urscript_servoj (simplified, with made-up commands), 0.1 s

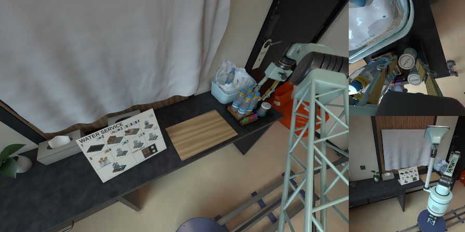R joints 1 75 34 9 81 -23, 1073 31 115, -16 15 -98, 32 -93 -20, 75. Torso joints 124. Base. Camera 49 245 820, 58 30 -76, 46 -89 0
servoj([0.0178, 1.3008, 0.5926, 0.1492, 1.4173, -0.3991])
rq_move(147)
set_torso([0.124])
set_base([0.000, 0.000, 0.0000])

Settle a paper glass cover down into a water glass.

servoj([0.0182, 1.2984, 0.5990, 0.1494, 1.4137, -0.4001])
rq_move(167)
set_base([0.000, 0.000, 0.0001])
